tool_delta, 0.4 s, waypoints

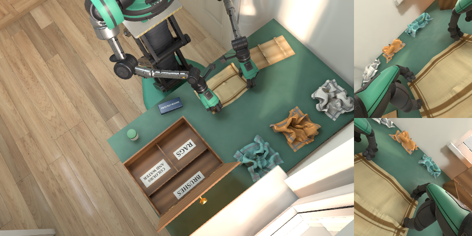R 12 1381 561, -2 100 2, 68 3 -73, 56, tips 15 11 124, 24 82 125, 6 83 125, -10 40 66, -21 39 60. L 182 1383 686, -2 100 4, -49 -4 87, 55, tips 15 -12 124, 23 -82 125, 6 -82 125, -10 -40 66, -22 -39 60. Base. Camera 2203, -11 93 34, 99 12 0

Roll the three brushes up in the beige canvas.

R500500504500500500498t500502500i500498500m500498500r500499500l500500500 L500500504500500500499t500499500i500500500m500500500r500500500l501500499 B500500500
